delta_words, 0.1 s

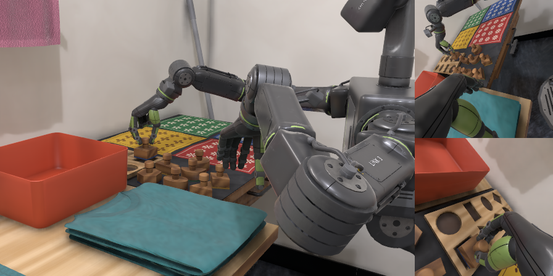R -174 362 1253, 0 100 -1, -100 0 10, 16, tips 15 30 125, 24 60 126, 6 62 125, -10 43 56, -22 42 51. L 90 309 842, 0 100 0, 29 0 -96, 96, tips 15 12 123, 21 -106 124, 4 -106 125, -13 -107 122, -28 -104 102. Base. Camera 1201, 1 27 96, 100 -2 0

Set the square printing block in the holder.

R down 2 near 2 ccw 1 close 15t504522492i498486495m500491496r500499501l501500500 L right 0
